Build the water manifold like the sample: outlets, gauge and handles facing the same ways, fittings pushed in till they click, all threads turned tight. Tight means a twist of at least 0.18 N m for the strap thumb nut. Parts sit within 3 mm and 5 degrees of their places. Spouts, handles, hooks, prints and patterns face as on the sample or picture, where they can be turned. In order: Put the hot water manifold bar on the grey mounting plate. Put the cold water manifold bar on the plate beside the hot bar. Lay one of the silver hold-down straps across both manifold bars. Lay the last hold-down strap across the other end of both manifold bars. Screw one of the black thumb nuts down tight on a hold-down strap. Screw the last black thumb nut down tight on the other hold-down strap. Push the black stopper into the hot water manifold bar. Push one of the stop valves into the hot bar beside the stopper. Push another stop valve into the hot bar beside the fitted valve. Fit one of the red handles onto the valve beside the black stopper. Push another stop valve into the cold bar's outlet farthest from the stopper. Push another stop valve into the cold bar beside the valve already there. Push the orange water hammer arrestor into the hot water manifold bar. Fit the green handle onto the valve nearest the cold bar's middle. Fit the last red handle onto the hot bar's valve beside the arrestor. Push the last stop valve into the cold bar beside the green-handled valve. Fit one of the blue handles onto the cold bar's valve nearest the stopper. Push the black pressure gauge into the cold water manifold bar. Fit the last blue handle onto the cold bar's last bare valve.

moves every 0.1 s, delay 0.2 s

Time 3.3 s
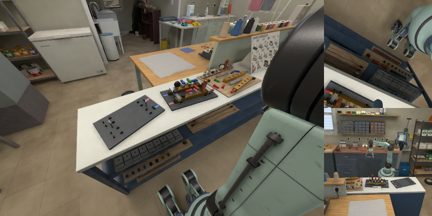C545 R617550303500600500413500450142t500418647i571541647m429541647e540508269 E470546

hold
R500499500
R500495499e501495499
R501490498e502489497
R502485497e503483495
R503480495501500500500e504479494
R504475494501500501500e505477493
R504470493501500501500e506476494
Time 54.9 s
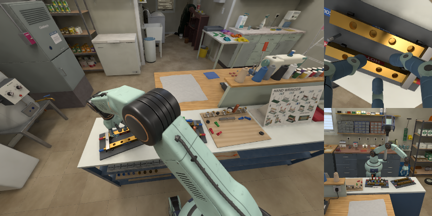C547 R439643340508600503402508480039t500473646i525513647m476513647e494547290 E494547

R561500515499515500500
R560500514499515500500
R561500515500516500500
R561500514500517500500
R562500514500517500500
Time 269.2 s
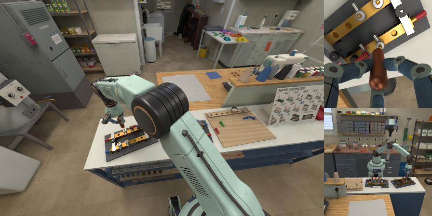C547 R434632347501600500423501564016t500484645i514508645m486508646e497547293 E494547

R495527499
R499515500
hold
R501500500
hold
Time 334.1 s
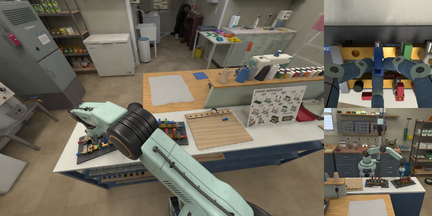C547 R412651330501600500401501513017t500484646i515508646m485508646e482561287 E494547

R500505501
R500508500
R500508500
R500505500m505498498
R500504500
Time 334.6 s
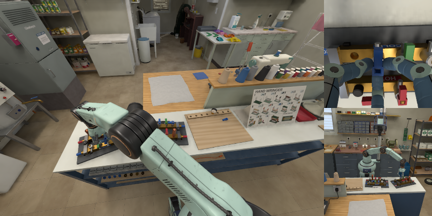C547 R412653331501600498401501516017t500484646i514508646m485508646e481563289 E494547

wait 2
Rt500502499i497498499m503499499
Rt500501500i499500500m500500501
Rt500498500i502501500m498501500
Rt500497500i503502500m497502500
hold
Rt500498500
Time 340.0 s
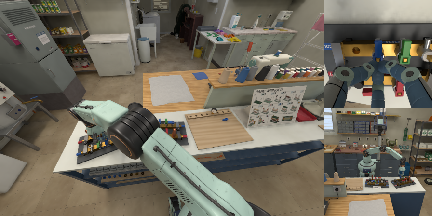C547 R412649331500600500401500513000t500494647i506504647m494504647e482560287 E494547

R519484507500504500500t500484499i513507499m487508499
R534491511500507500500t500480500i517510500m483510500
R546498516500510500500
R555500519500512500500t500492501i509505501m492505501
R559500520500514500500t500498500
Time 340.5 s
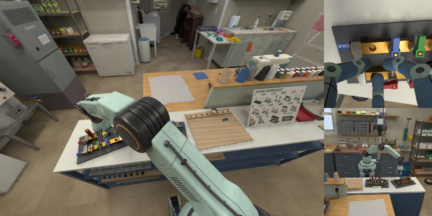C547 R423644335500600501402500521026t500478646i517510646m482510646e488552288 E494547

R560500520500516499500
R560500521500517499500
R560500521500517499500
R560500521499518499500
R559501520499519500500
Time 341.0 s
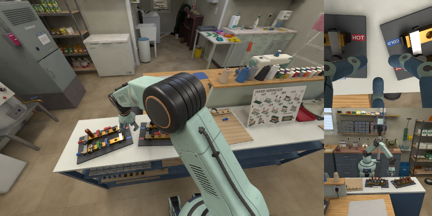C547 R455644346500600501412499548037t500473646i523513647m477513647e506538292 E494547

R560501520500520500500
R559500520500519499500
R559500521500520499500
R559501520500521499500
R559500520500521499500
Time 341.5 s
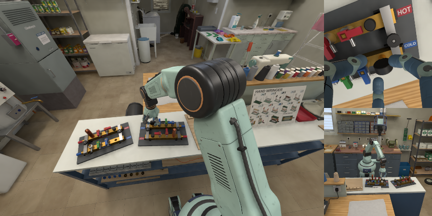C547 R488644357500600500435500576037t500473646i523513647m477513647e522531295 E494547

R559501520500520499500
R560501521500521499500
R559501521501521499500
R559501520501520499500
R559500520500520500500
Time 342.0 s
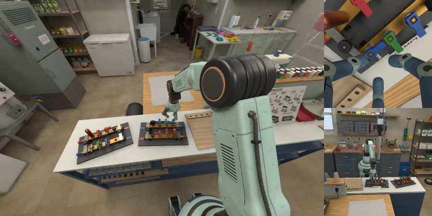C547 R520644368500600500470500595037t500473646i523513647m477513647e536530299 E494547

R559500521500520500500
R559501520500519499500
R560501520500519499500
R559501520500518499500
R558501520501517499500
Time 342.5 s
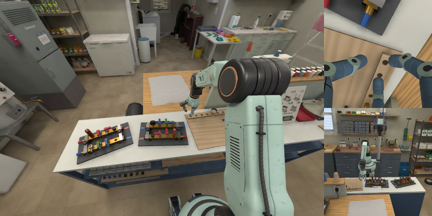C547 R553645378500600500507500600037t500473646i523513647m477513647e550534305 E494547

R559501521501517499500
R559500521500516500500
R559501520500515500500
R556501519501513499500
R549501517501510499500
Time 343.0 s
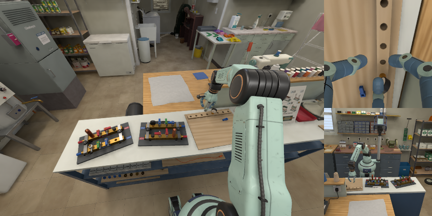C547 R586645390500600499539501592037t500473646i523513647m477513647e565545312 E494547

R537506513500508499500
R522514507500505499500
R511514504
R504507502
hold
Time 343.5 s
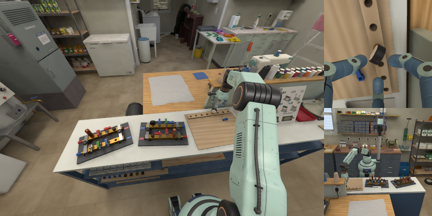C547 R606649396500600499552500585037t500473646i523513647m477513647e577560318 E494547

hold
hold
R499508500500501501500
R499516500
R500520500
R500519501
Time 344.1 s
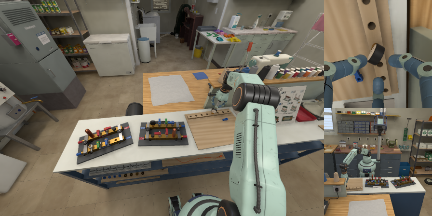C547 R606651397500600500553500585037t500473646i523513647m477513647e578562319 E494547

R500516500
R500510500
hold
hold
hold
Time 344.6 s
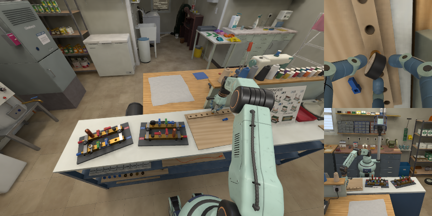C547 R606660397500600500553500585037t500473646i523513647m477513647e579566321 E494547

Rt500511500i489494500m510494500
hold
Rt500512500i489494500m511494500
Rt500505497i493495495m507495496
Rt500517489i479485483m521486484
Rt500528480i468479470m531479471
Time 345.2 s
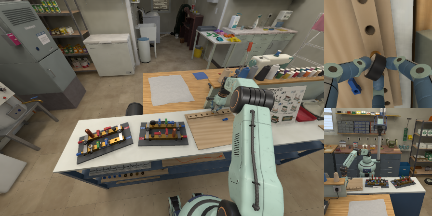C547 R606660397500600500553500585022t500481648i515510648m484510648e579566321 E494547

R500494500t500530480i472480474
R500482500t500532479i478480479m521480479
R492475497t500530481i475480475m525480475
R478475493501498500500
R463480488500496500500
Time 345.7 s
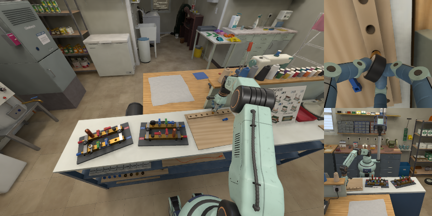C547 R606657396500600500553500585010t500482645i505509642m494509642e578564320 E494547

R450486484500494500500
R444491482500493500500
R442493481499493500500
R442493481499492500500
R443493481500492500500
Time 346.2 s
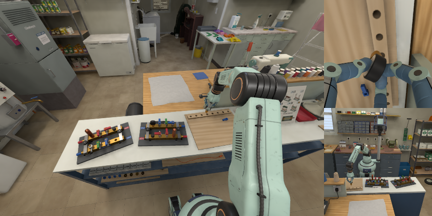C547 R585647390500600501546499589010t500482645i505509642m494509642e567547314 E494547

R443492481500492501500
R443492481499491501500
R443493481499491501500
R443493482500491500500
R443493482500490500500
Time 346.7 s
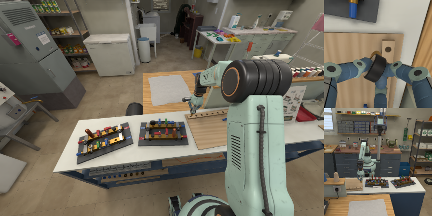C547 R553643379500600500531499595010t500482645i505509642m494509642e552535306 E494547

R443493481499490501500
R443493481499490501500
R442493481500490501500
R442493481500490500500
R442493481500490500500
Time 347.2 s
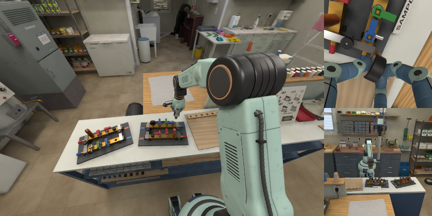C547 R522640369500600500513500599010t500482645i505509642m494509642e539529299 E494547

R442493481500490501500
R443493481499490501500
R443493481499490501500
R442493481500491501500
R443493482500491500500
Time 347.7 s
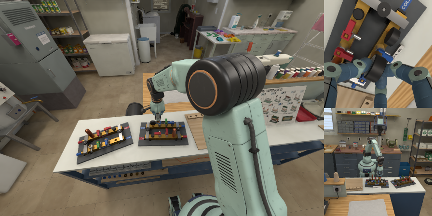C547 R490636359500600501494499600010t500482645i505509642m494509642e526529294 E494547

R443493481500491500500
R443493481500491501500
R443493481500492501500
R442493482500492501500
R442494482500492501500
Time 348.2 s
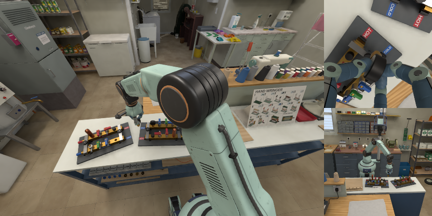C547 R459632349500600501477499597010t500482645i505509642m494509642e512533291 E494547

R445502482500493500500
R448515483500494500500
R460528487500496501500
R477537493500498501500
R491537497500499501500
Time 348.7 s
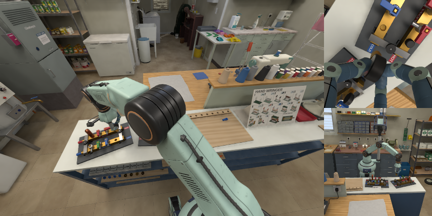C547 R428632339501600501464500593010t500482645i505509642m494509642e494545289 E494547

R498532499
R500521500
hold
R501501501
hold
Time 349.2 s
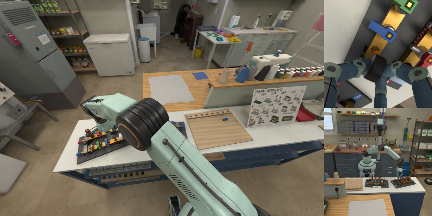C547 R422650337500600500462500592010t500482645i505509642m494509642e488555290 E494547

R500500500
R499501499499499499500
R500503499497498497500
R500505499497498497500
R500506499
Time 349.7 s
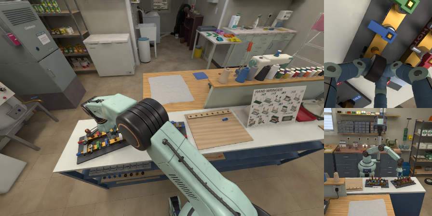C547 R422650337500600500461500592010t500482645i505509642m494509642e488556291 E494547

R500507499
R500508500
R500509500500500499500
R500509500
R500509500
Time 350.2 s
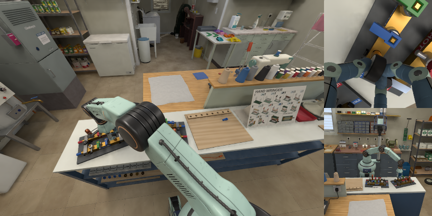C547 R422654336503600497460504591010t500482645i505509642m494509642e486560292 E494547

R500509500
R500512500
R500516500t500529481m525480475
R500517500
hold
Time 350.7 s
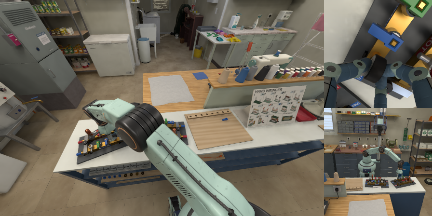C547 R421657337503600498460504592010t500482645i505509641m494509642e485562293 E494547

R500512500
R500506500
R500501500
R500498500
R500497500
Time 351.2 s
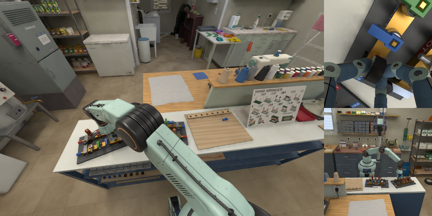C547 R422657336504600497460504591010t500482644i504509641m494509641e485562292 E494547

R500497500
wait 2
Rt500515492i487488489m514489489
Rt500501500i499500500m501500500
Rt500498500i502501500m498501500
Rt500496500i503502500m497502500
